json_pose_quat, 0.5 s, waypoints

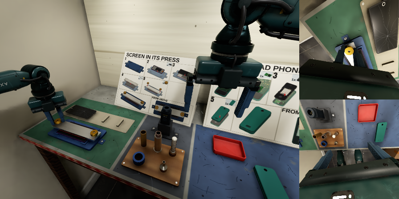R 407 -89 227, 0 0 -100, 0 -100 0, 110. L 480 481 45, 1 0 -100, 66 -75 0, 26. Base. Camera 118 16 415, 84 15 -52, 18 -98 0
{"right": {"position": [0.407, -0.089, 0.227], "rotation": [0.000, -1.000, 0.000, 0.000], "gripper": 0.110}, "left": {"position": [0.480, 0.481, 0.045], "rotation": [0.001, 0.937, 0.350, 0.003], "gripper": 0.026}, "base": [0.000, 0.000, 0.000]}

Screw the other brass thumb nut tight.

{"left": {"position": [0.479, 0.481, 0.045], "rotation": [0.001, 0.987, 0.159, 0.003], "gripper": 0.041}}
